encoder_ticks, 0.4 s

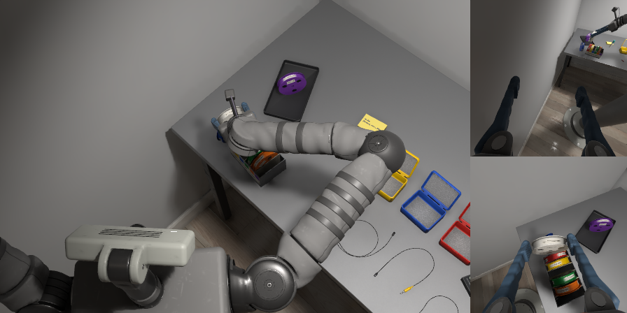R joints 110 51 -117 126 -150 64 52, 583 -167 206, 69 19 -70, 36 -93 10, 81. L joints 155 24 72 125 3 136 132, 165 507 362, 76 -39 -52, -51 -86 -10, 124. Camera -296 -277 1594, 47 7 -88, -6 -99 -11
3303,2630,718,3486,337,2778,2639,81,3815,2321,2869,3468,2085,3591,3554,124

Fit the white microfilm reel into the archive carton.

3349,2932,662,3596,521,2607,2359,75,3814,2321,2869,3469,2085,3591,3554,124
